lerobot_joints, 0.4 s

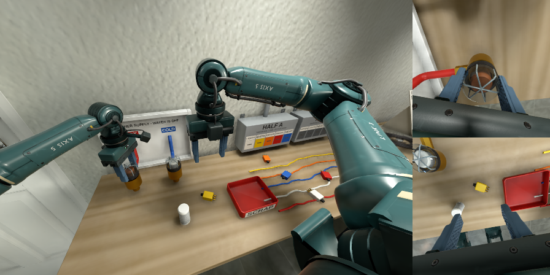R joints 109 50 -87 116 -71 100 -102, 379 -188 208, 1 0 -100, -16 -99 0, 66. L joints 86 13 -77 71 -98 100 116, 534 42 106, 0 0 -100, -86 52 0, 53. Torso joints 358. Base. Head -27 32. Camera 109 -41 458, 76 -38 -53, -45 -89 0
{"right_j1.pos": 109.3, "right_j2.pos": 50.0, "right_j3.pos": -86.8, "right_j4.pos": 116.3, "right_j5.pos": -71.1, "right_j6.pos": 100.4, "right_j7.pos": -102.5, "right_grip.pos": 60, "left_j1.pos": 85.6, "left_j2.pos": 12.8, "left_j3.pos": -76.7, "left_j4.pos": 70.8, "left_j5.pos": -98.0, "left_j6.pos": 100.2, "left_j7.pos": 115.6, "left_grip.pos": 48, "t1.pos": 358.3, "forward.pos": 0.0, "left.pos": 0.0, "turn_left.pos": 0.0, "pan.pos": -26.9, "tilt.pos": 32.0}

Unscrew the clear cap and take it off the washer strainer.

{"right_j1.pos": 109.4, "right_j2.pos": 49.9, "right_j3.pos": -86.7, "right_j4.pos": 116.2, "right_j5.pos": -71.0, "right_j6.pos": 100.5, "right_j7.pos": -102.5, "right_grip.pos": 60, "left_j1.pos": 84.5, "left_j2.pos": 12.7, "left_j3.pos": -74.7, "left_j4.pos": 70.7, "left_j5.pos": -99.2, "left_j6.pos": 101.1, "left_j7.pos": 147.4, "left_grip.pos": 62, "t1.pos": 357.4, "forward.pos": 0.0, "left.pos": 0.0, "turn_left.pos": 0.0, "pan.pos": -26.8, "tilt.pos": 32.0}
